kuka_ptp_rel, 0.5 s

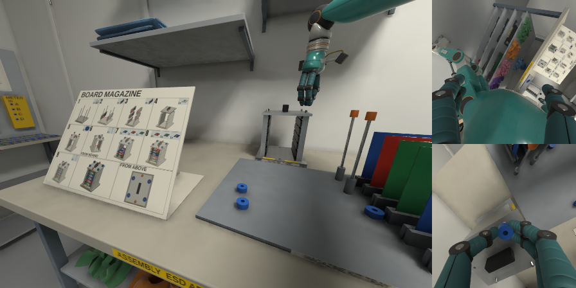R joints 60 116 -58 75 113 -91 -102, 307 -666 233, 0 0 -100, 14 99 0, 15, tips 0 -16 145, 12 16 147, -12 16 146. L joints -53 30 52 132 -60 87 -59, 95 362 85, 40 -71 -58, 61 -27 75, 126, tips 0 75 145, 12 -74 147, -12 -74 147. Torso joints 477. Base. Head -46 16. Camera 173 -67 228, 67 -69 -28, -72 -70 0

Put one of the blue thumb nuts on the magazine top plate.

R: PTP_REL {A1 -0.10, A2 -0.31, A3 -0.12, A4 -0.20, A5 -0.09, A6 0.23, A7 -0.03}
R: GRIP(0.6)
L: PTP_REL {A1 0.03, A2 0.04, A3 -0.02, A4 0.06, A5 -0.03, A6 -0.05, A7 0.10}
